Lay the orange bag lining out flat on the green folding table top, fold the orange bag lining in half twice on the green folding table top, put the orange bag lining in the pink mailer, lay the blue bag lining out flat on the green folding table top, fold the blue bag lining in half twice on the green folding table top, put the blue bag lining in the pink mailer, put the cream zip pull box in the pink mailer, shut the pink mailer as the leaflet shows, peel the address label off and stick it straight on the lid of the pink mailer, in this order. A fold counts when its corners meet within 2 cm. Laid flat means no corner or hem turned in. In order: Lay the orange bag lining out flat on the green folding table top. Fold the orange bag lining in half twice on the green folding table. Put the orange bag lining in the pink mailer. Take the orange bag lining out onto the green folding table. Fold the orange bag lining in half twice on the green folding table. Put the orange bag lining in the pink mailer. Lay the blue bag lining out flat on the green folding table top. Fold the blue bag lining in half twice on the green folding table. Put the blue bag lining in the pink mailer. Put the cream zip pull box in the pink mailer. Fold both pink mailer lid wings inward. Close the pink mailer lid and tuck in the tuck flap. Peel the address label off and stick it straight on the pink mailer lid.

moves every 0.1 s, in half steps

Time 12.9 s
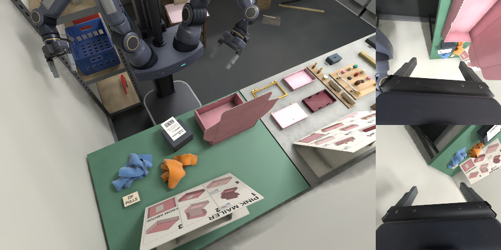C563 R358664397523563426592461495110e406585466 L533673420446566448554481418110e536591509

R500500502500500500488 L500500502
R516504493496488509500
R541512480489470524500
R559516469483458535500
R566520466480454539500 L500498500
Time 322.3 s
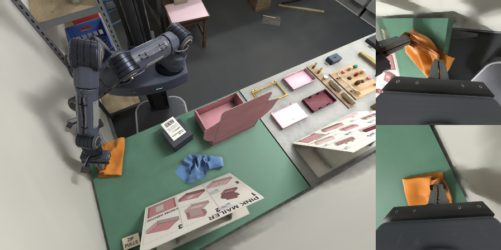C563 R392726307484596478401484500002e416610370 L387728339528578444464562570002e435639385

hold
R502498502500500500500
hold
hold
R500498502
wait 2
R502498504
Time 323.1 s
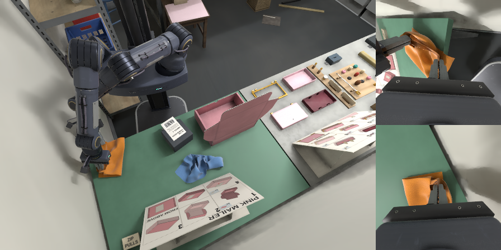C563 R392726307484596478401484500002e416610370 L387728338528578444464562570002e435639385

hold
hold
R502496502500502500500
hold
R502498500
R502500496
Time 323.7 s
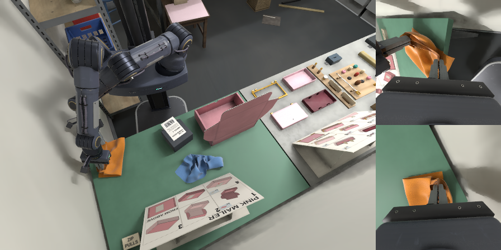C563 R392726307484596478401484501002e417611370 L387728339528578444464562570002e435639385

R501502492
R501502490
R501502490
R501502490
R501502490
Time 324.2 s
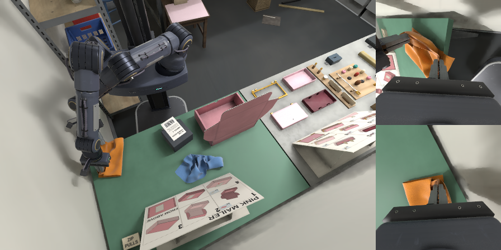C563 R392727304484596479401484501002e416613368 L387728338528578444464562570002e435639385

R501502492
R501500492
R501500490
R501500488
R502498504 L502498502
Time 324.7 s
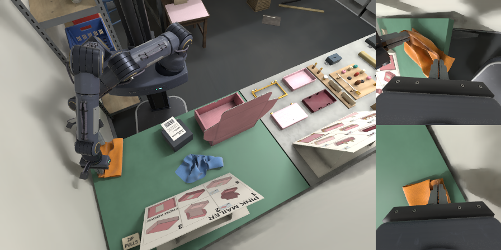C563 R392728301484596479401484501002e416615366 L387728338528578444464563569002e435639385

hold
R503494506
L500498504
hold
hold
R500512498
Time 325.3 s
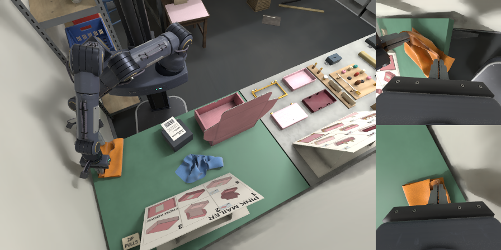C563 R392727302484596479401484501002e416614367 L387728338528578444464563569002e435639385

R499524494498500500522
R500520496
hold
hold
R502498502
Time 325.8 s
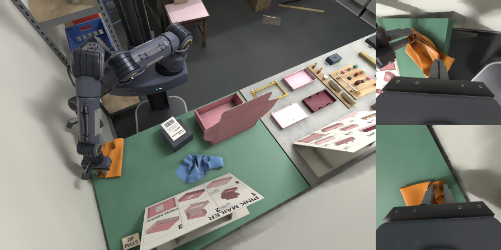C563 R391731301484596478401484501024e416616365 L387728338528578444464562570002e435639385

hold
R504498500
R507498487
R514496475e491512489
R517488470
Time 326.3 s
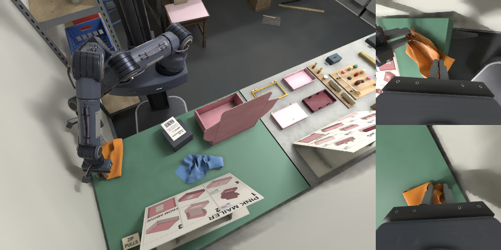C563 R393731297484596478401484501024e416618364 L387728338528578444464562570002e435639385

R519478472
R521458484e495484507
R524442496
R522436500
R520446502
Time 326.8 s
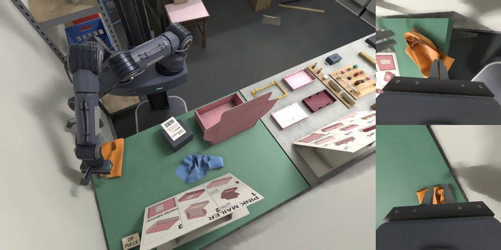C563 R398719294484596478401484501024e415613367 L387728338528578444464562570002e435639385

R512464501
hold
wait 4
R502498502
R504498502
hold
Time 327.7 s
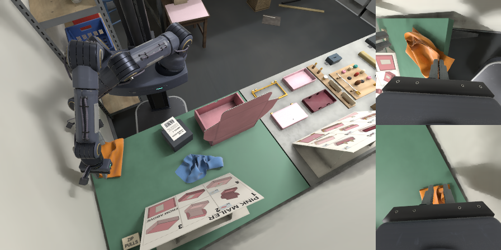C563 R399716294484596478401484501024e416611369 L387728338528578444464562570002e435639385

hold
hold
R494504519498484502504
R489510533497470506500
R486512542497464508500
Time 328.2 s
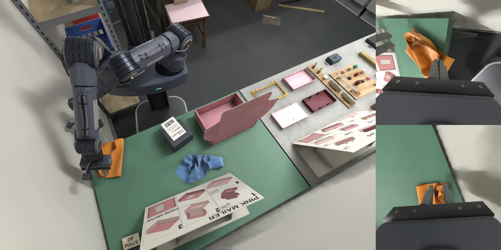C563 R398717298485595474403481488024e414609370 L387728338528578444464562570002e435639385

R488514539497464508500
R489520531497470506500
R492528521498478504500
R495532511
R496534502500496502500
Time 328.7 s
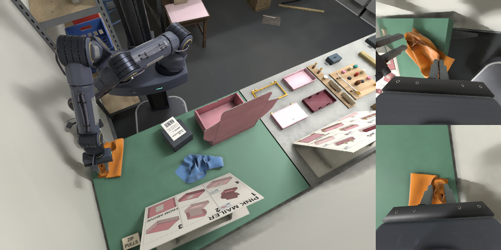C563 R395724303486594470408477469028e410607370 L387728338528578444464562570002e435639385

R496536498
R498532498
R498520500
hold
hold
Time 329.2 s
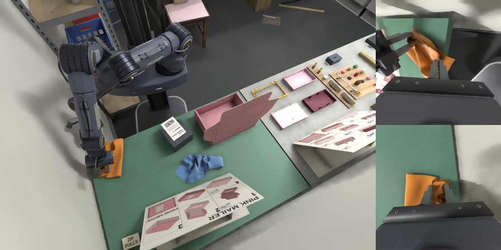C563 R395730303486594470408476469028e410611366 L387728338528578444464562570002e435639385

R502496502500500500490
R502498502500500500490
R500498502498500500490
hold
hold
R502498502500500500491
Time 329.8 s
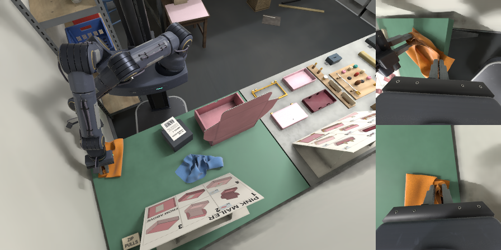C563 R394730303486594469408476469018e410611366 L387728338528578444464562570002e435639385

R502498502500500500491
R502498502500500500491
R502498502500500500495
hold
hold
